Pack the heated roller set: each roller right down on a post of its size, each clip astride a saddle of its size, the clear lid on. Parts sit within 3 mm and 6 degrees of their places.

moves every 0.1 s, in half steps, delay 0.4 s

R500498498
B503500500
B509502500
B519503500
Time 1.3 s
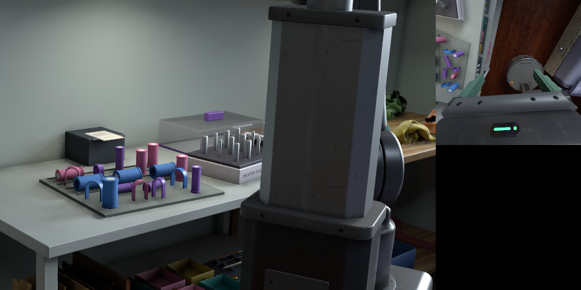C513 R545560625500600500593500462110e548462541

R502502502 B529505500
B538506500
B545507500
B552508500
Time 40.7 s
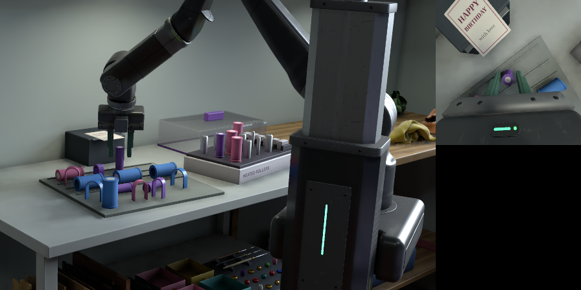C513 R440614690496597526599500516034e501494639

hold
R517482507
R534464516
R557454526
R572454532
R581454538
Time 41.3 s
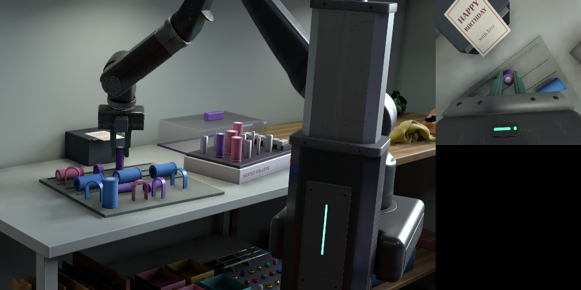C513 R441613690496597526599500516021e502493640

R583456538
R583458538
R583460538
R583460538
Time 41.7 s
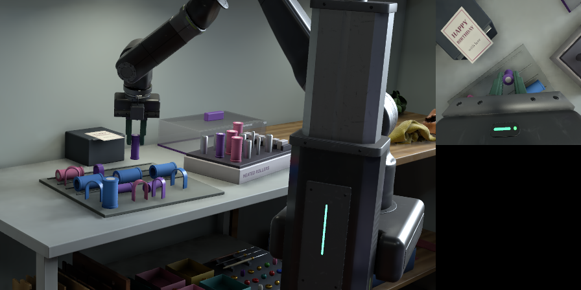C513 R453604696496597526599500516021e513484642

R583458538
R583460538
R583462538500502500500
R581466538
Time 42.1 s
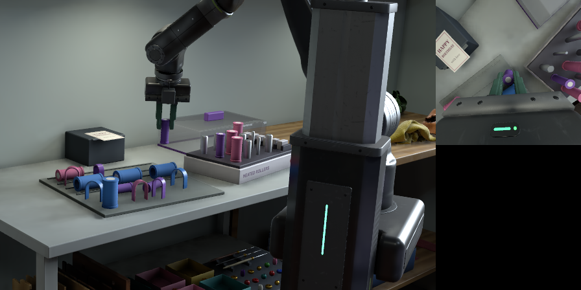C513 R471595704496597525599500516021e526475644

R575472535
R555488525
R534502514
R515512505
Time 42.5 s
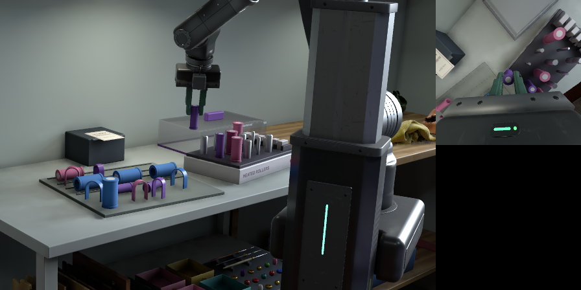C513 R489586713496597525599501515021e539470644

R504514501
hold
hold
hold
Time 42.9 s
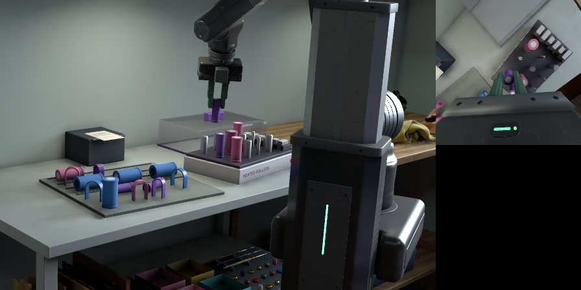C513 R500585718496597525599500515021e543469646

R502510498
R502522498
R502526498
R502526498
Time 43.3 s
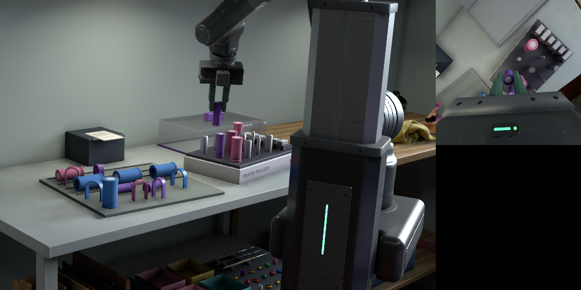C513 R500586718496597525599500515021e542469646

R500526500
R500530500
R502538498
R502540498502498500500
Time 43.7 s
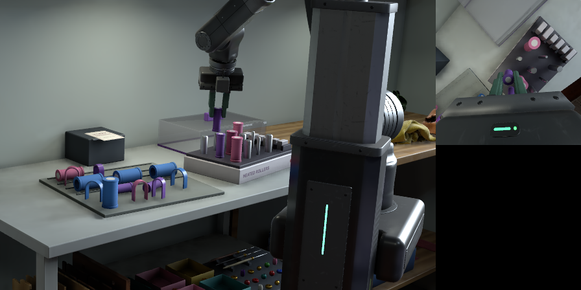C513 R500592718496597525599500515021e539471648

R502536498
R502526498500500500510
R502516498
hold
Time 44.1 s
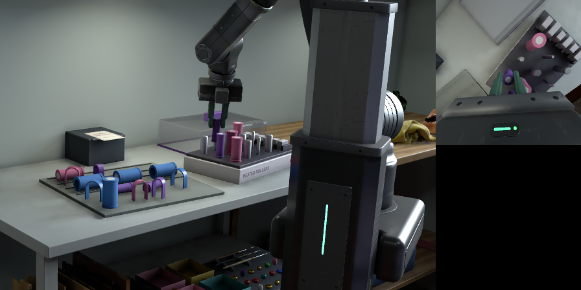C513 R500600718496596526599500515021e535474652

hold
hold
hold
hold
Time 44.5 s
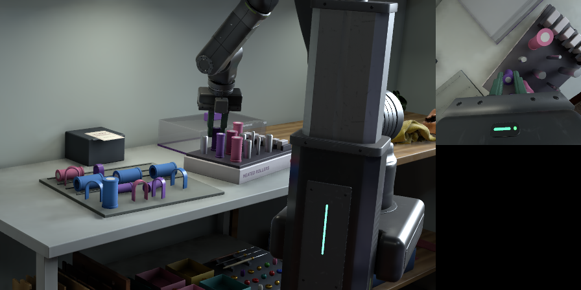C513 R500604718496596526599500516021e533476654

hold
R500494500
R500472500500504500500
R503446496500508500521
R500430490500518502500
R496430477498528500500
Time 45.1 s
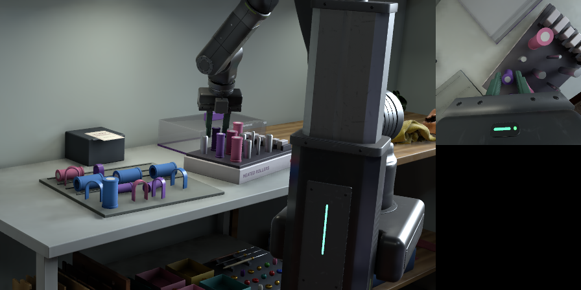C513 R500604718496597526599500515031e534476654

R484456449496534499500
R472490422496534499500
R468514410498532500500
R469524406498530500500
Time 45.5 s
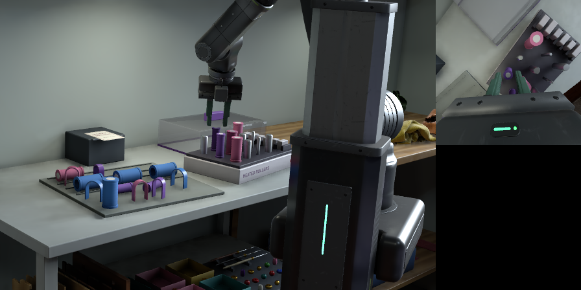C513 R500592717498597526600501505037e539470646

R467528403498528502500
R467532405498526502500
R469534406496526501500
R469534408496526501500
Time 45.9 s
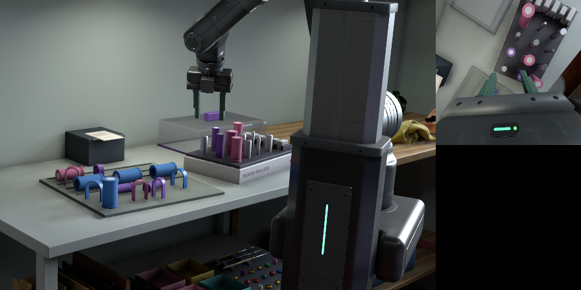C513 R493591700505597524598500480052e536469638

R468536410498526502500
R471538418498524502500
R481534442498516502500
R491528466498508502500
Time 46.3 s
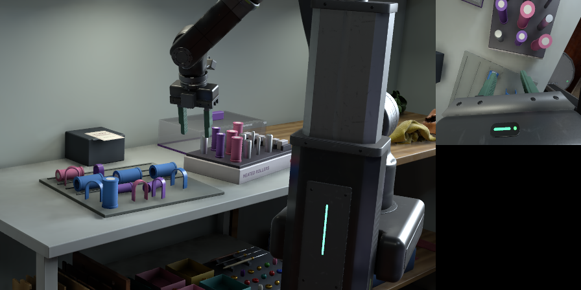C513 R486598679509597521592500461052e529471631

R496522485498504502500
R500518498
R502510502
hold
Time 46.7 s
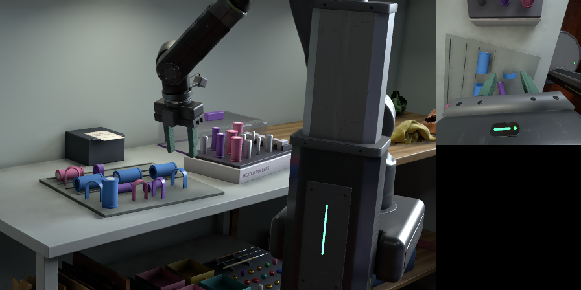C513 R481606663511598518585500448052e521474626

hold
hold
hold
hold
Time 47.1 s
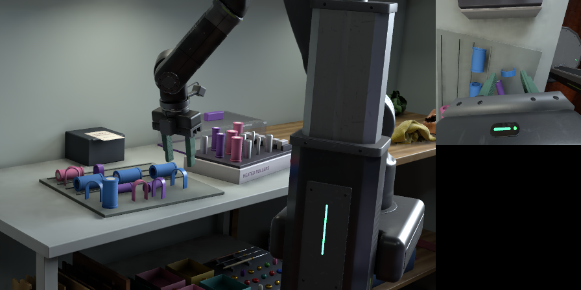C513 R480609662511598517585500447052e519476626

hold
R502500502
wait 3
R502512498
R500524498
R500534500
R502536500
R504530501
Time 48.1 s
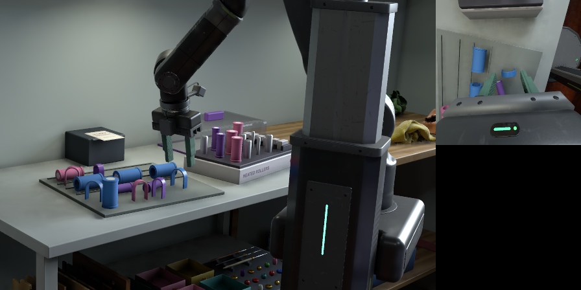C513 R480609662511598517585500447052e518476627

R502522500
R502512500
hold
hold
